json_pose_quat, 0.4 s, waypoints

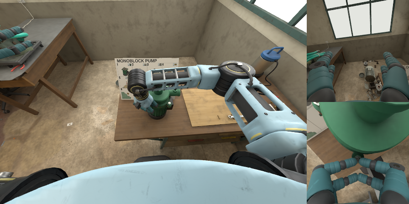R 392 13 194, 9 -9 -99, -55 -84 3, 3, tips 19 -9 109, 19 10 110, -19 6 108, -19 -6 108. L 477 426 527, 100 4 -7, 3 -99 -14, 112, tips 19 66 131, 19 -66 131, -19 -66 131, -19 66 131. Base. Camera 122 -3 674, 53 -4 -84, -8 -100 0
{"right": {"position": [0.392, 0.013, 0.194], "rotation": [0.030, 0.957, -0.284, 0.054], "gripper": 0.003, "thumb": [0.019, -0.009, 0.109], "index": [0.019, 0.010, 0.110], "middle": [-0.019, 0.006, 0.108], "ring": [-0.019, -0.006, 0.108]}, "left": {"position": [0.477, 0.426, 0.527], "rotation": [0.061, -0.731, 0.036, -0.679], "gripper": 0.112, "thumb": [0.019, 0.066, 0.131], "index": [0.019, -0.066, 0.131], "middle": [-0.019, -0.066, 0.131], "ring": [-0.019, 0.066, 0.131]}, "base": [0.000, 0.000, 0.000]}

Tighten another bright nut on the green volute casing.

{"right": {"position": [0.404, 0.020, 0.193], "rotation": [0.007, 0.782, -0.620, 0.059], "gripper": 0.000, "thumb": [0.019, -0.007, 0.109], "index": [0.019, 0.007, 0.108], "middle": [-0.019, 0.003, 0.107], "ring": [-0.019, -0.004, 0.107]}}
